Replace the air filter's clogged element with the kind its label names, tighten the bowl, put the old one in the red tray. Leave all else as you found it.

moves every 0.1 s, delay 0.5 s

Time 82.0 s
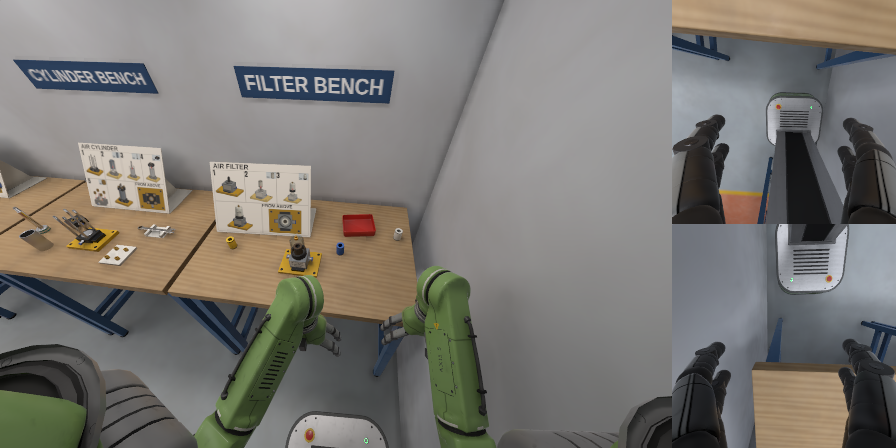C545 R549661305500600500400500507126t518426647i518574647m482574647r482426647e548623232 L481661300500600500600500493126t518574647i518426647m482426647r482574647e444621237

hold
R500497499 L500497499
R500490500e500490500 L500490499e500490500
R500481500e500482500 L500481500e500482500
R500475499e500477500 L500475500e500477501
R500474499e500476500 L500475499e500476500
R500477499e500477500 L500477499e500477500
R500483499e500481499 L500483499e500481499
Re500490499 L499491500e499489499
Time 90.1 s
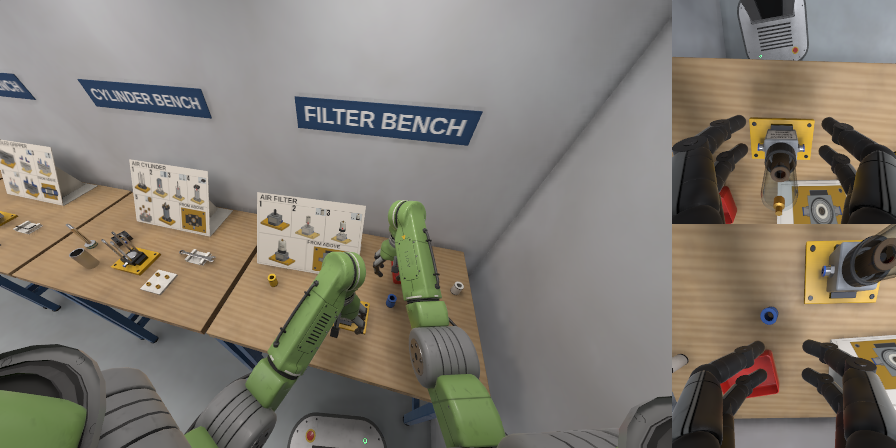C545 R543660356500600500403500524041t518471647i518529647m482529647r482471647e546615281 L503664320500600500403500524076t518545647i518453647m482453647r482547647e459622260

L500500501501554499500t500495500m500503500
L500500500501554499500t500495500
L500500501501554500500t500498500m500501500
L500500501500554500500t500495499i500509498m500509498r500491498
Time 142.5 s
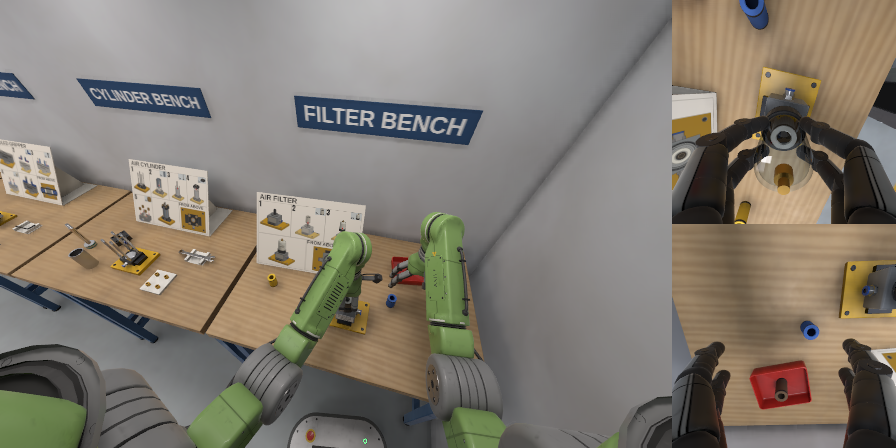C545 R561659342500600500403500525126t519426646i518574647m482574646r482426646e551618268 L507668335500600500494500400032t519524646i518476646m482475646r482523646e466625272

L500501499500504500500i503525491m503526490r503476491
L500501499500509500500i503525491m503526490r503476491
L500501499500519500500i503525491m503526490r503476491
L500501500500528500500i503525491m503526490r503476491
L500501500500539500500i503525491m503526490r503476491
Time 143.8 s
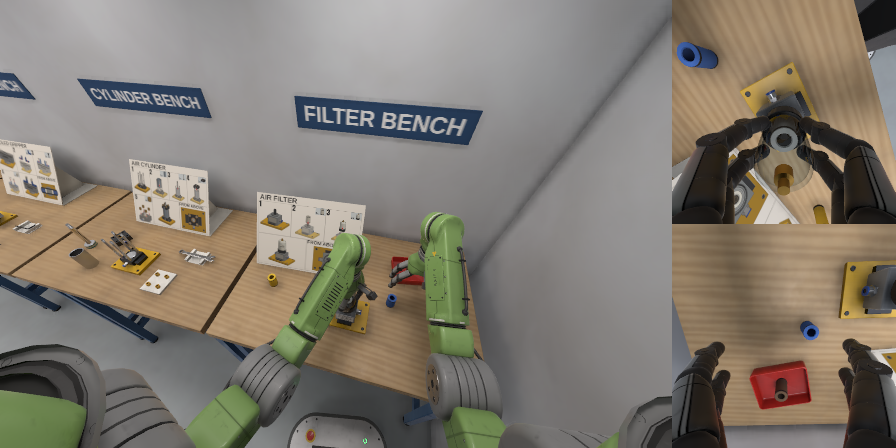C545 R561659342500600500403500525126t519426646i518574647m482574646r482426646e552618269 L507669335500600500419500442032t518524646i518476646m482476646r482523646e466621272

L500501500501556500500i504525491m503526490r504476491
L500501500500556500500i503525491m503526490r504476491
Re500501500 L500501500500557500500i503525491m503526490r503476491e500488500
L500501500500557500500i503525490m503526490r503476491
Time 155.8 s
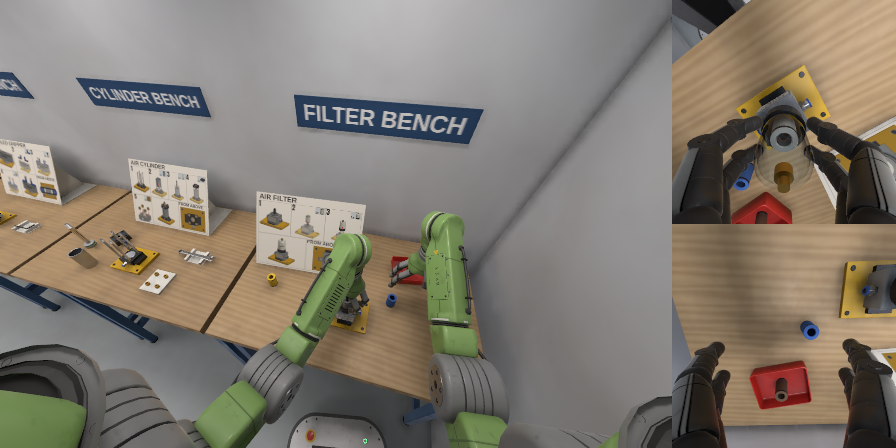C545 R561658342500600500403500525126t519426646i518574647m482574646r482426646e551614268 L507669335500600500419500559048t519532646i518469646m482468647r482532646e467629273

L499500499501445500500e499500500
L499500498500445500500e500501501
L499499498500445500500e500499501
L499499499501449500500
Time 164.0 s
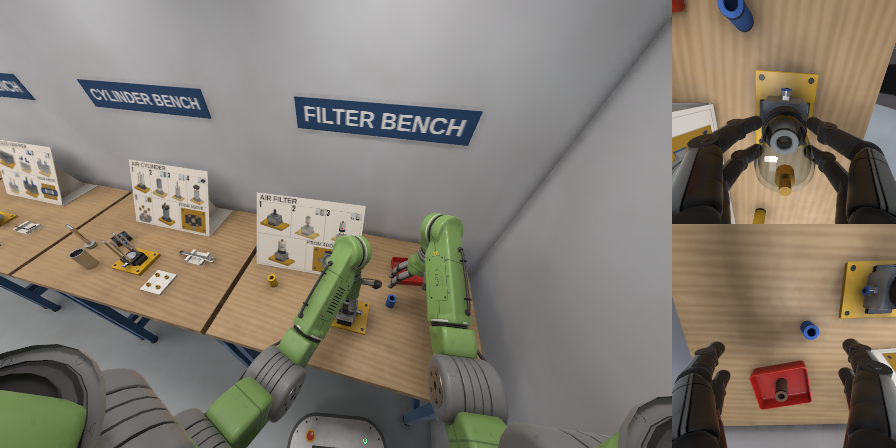C545 R561659342500600500403500525126t519426646i518574647m482574646r482426646e551615267 L507670335500600500480500402048t519532646i518468646m482467646r482532646e467632273

L499499499500504499500t500496500i500504500m500505500r500495500
L500499499500507499500i500504500m500505500r500501500
L500499499500516500500t500502500i500504500m500501500r500501500
L499500499500526500500i500504500m500499500
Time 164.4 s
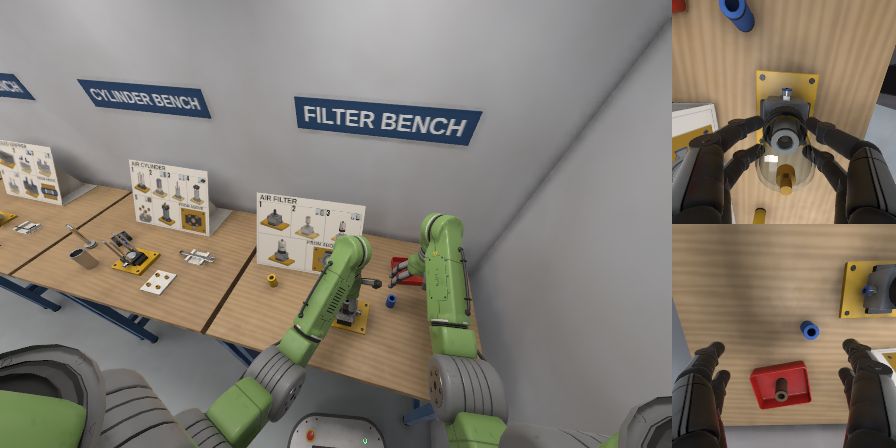C545 R561659342500600500403500525126t519426646i518574647m482574646r482426646e551615267 L507670335500600500479500402042t519529646i518471646m482471646r482529646e467632273

L499500499500539500500t499499500i500501500m500502500r500498500
L499500498500549500500t499490498i500509497m500512497r500488497
L499499499501554500500t500483496i500520493m500522493r500478493
L499499499500555500500t500481494i500527489m500527489r500473490
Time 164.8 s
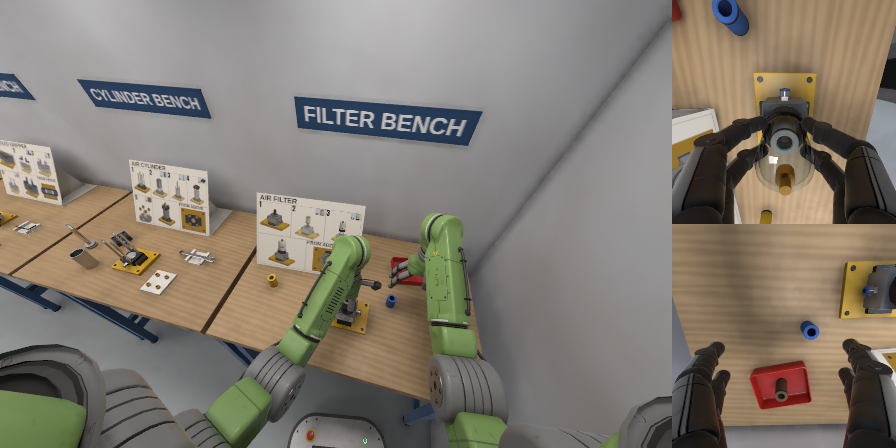C545 R561659342500600500403500525126t519426646i518574647m482574646r482426646e551615268 L507670335500600500467500406036t519527646i518475646m482474647r482528647e467632273

L499499499500556500500
L499499499500556500500
L499499499500556500500i500527490m500525490
L499499499500555500500
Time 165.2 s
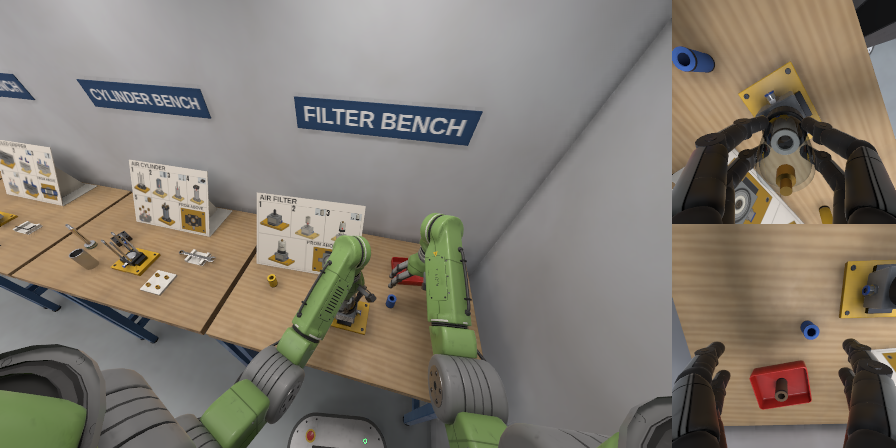C545 R561659342500600500403500525126t519426646i518574647m482574646r482426646e551615267 L507671335500600500416500445034t519525646i518476646m482477646r482526646e467629272

L499499500501555500500
L499499500501555500500
L499499500500556500500
L499499500500554500500
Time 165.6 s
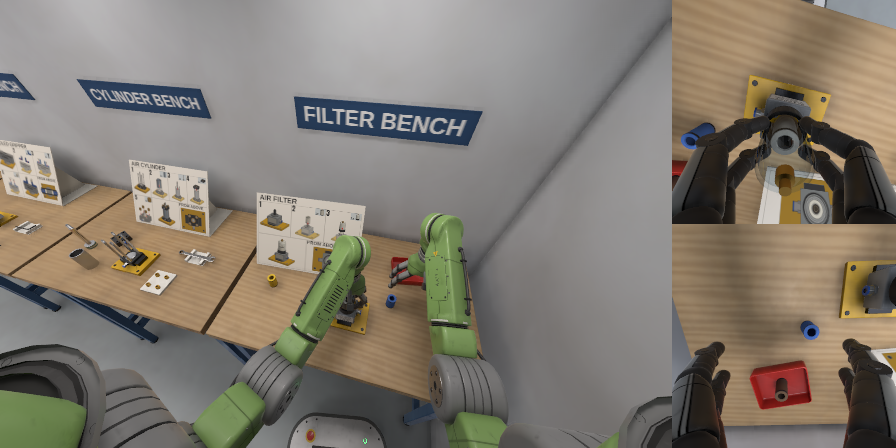C545 R561659342500600500403500525126t519426646i518574647m482574646r482426646e551615267 L507671335500600500403500524032t519524646i518476646m482477646r482525646e466626272

L499499500500546500500
L499499500500538500500
L499499500500528500500
L499498500501521499500
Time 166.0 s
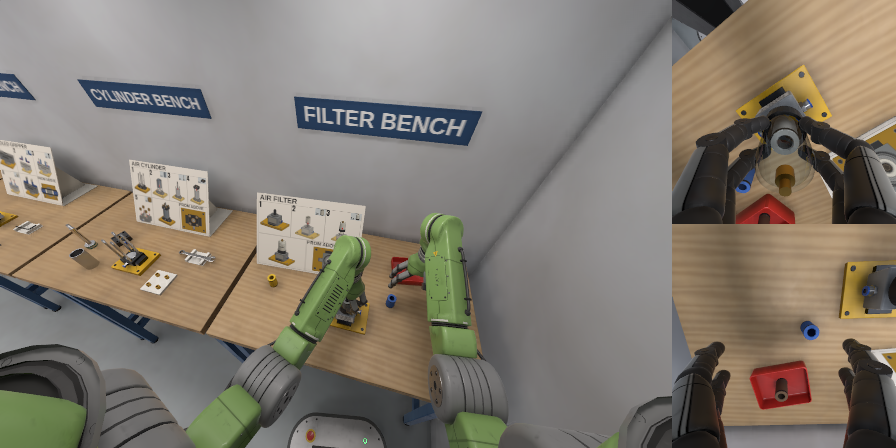C545 R561659342500600500403500525126t519426646i518574647m482574646r482426646e551615268 L507671335500600500451500587032t519524646i518476646m482477646r482525646e466623272

L499499500501518499500
L500499500500517500500
L500498500500517500500
L500499500500518500500
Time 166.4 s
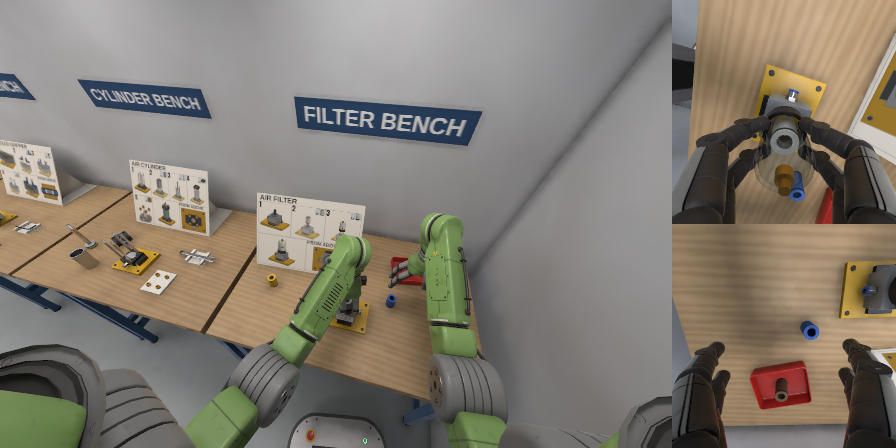C545 R561659342500600500403500525126t519426646i518574647m482574646r482426646e551615268 L507671335500600499506501600032t519524646i518476646m482477646r482525646e466621271

L500499500500518500500
L500498500501517500500
L500499500501517499500
L500499501500518499500
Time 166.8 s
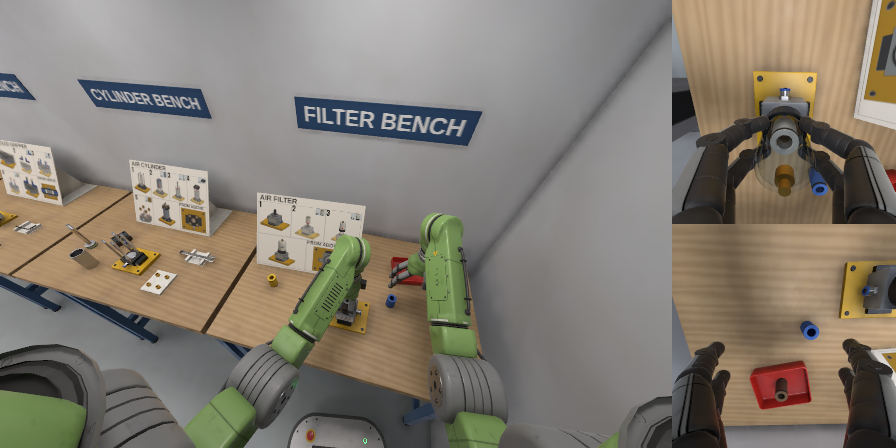C545 R561659342500600500403500525126t519426646i518574647m482574646r482426646e551615268 L507671335500600500531500595032t519524646i518476646m482477646r482525646e466620271

L500498500500518500500i500526490r500476491
L500498500500518500500
L500499500500517500500i500527489
L500499500500517500500
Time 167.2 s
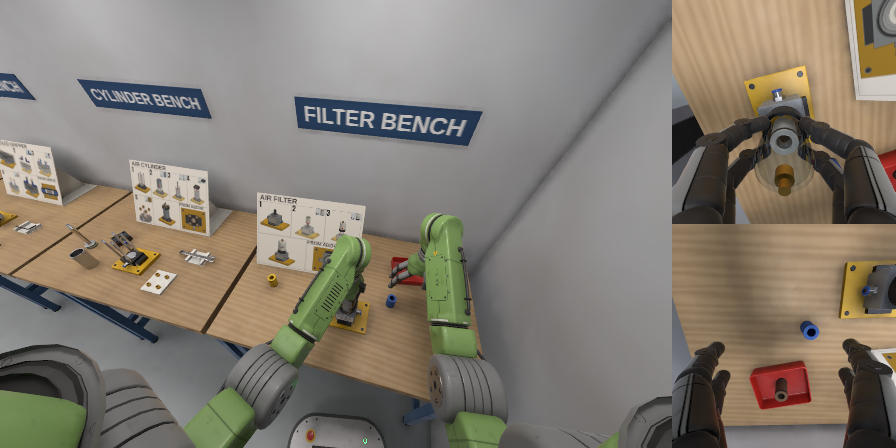C545 R561659342500600500403500525126t519426646i518574647m482574646r482426646e551615268 L507671335500600500555500584032t519524646i518476646m482477646r482525646e465619270

L500498500500517500500
L500498500500517500500
L500499500500513499500
L500499500501509499500
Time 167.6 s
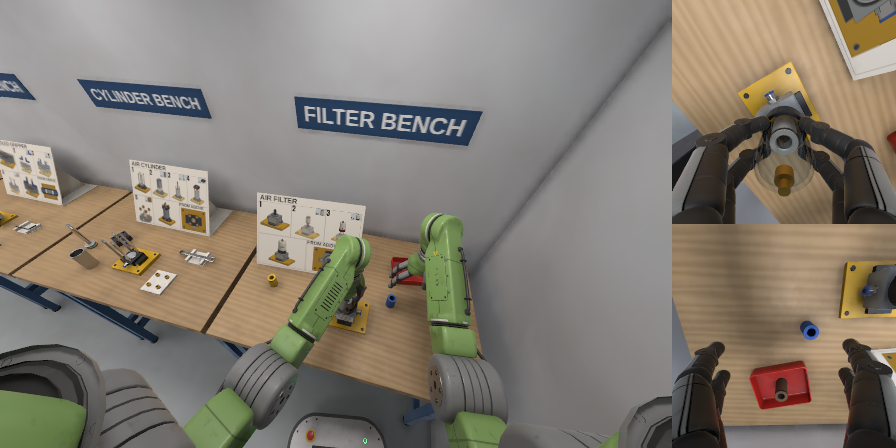C545 R561659342500600500403500525126t519426646i518574647m482574646r482426646e551615268 L507671335500600500575500566032t519524646i518476646m482477646r482525646e466617271

L500498500501507500500
L500498500500506500500
L500499501500506500500
L500498501500506500500
